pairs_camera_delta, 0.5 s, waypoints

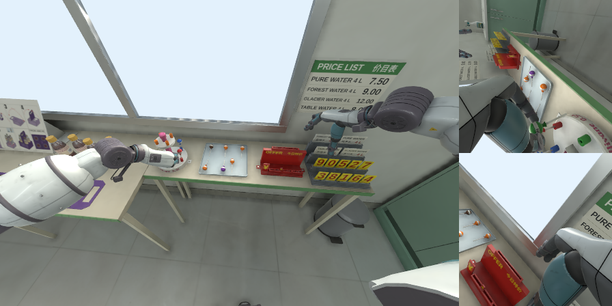R 360 -57 613, -3 60 80, -30 -77 57, 119, tips 21 -14 152, 30 130 154, 6 130 154. L -280 17 725, -7 -11 99, -98 -19 -9, 9, tips 21 -38 153, 23 -80 154, 9 -56 79. Base. Camera 678, 0 -68 -74

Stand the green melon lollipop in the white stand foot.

R: position x=+0 y=+0 z=+1 rotation rx=-0.1 ry=+0.1 rz=-0.1 thumb thumb_x=+0 thumb_y=+0 thumb_z=+0 index index_x=+0 index_y=+0 index_z=+0 middle middle_x=+0 middle_y=+0 middle_z=+0 | L: position x=-51 y=-10 z=+0 rotation rx=+15.7 ry=+0.2 rz=-0.1 grip=-9 thumb thumb_x=+1 thumb_y=-10 thumb_z=-2 index index_x=+1 index_y=+10 index_z=-2 middle middle_x=+0 middle_y=+0 middle_z=+1 | base forward=+0 left=+0 turn_left=+0.0
